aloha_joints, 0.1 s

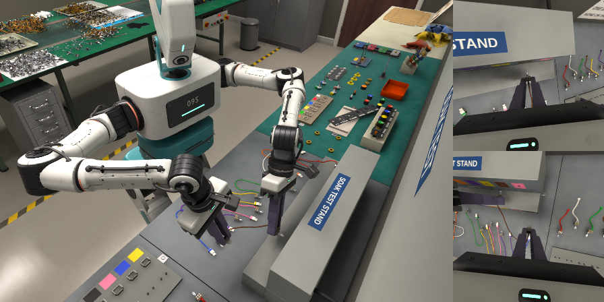R joints 116 52 -105 94 113 -79 33, 509 -226 168, 13 27 -95, 14 -96 -25, 11. L joints 103 4 -97 67 101 -67 72, 571 -89 126, 23 -30 -93, 13 -93 34, 14. Torso joints 270. Base. Camera 808 -541 820, -52 56 -65, 72 69 2
[1.803, 0.074, -1.700, 1.168, 1.763, -1.177, 1.262, 0.11, 2.031, 0.911, -1.825, 1.645, 1.972, -1.385, 0.582, 0.09, 0.270, 0.000, 0.000, 0.000]

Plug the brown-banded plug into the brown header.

[1.784, 0.058, -1.694, 1.101, 1.760, -1.177, 1.212, 0.00, 2.032, 0.911, -1.825, 1.645, 1.968, -1.385, 0.582, 0.00, 0.270, 0.000, 0.000, 0.000]
